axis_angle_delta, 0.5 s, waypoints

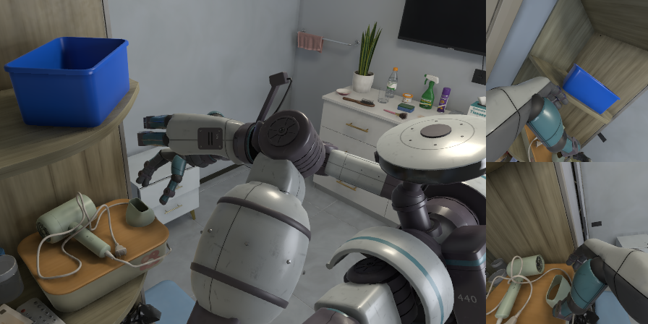R 701 335 161, 5 71 -70, 100 -6 1, 95, tips 21 1 153, 30 116 154, 6 116 154. L 444 419 463, 88 -34 -34, -38 -92 -8, 87, tips 21 -4 153, 30 -112 155, 6 -112 154. Camera -127 819 781, 62 -61 -49, -69 -72 3

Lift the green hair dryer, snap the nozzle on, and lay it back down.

right position: 0.3 4.4 -4.9; rotation: -0.87 0.46 0.14 0.2; gripper: 8.6; thumb: 0.0 0.4 0.0; index: 0.0 -0.5 0.0; middle: 0.0 -0.4 0.0
left position: 0.0 0.1 0.0; gripper: 8.8; thumb: 0.0 0.0 0.0; index: 0.0 0.0 0.0; middle: 0.0 0.0 0.0
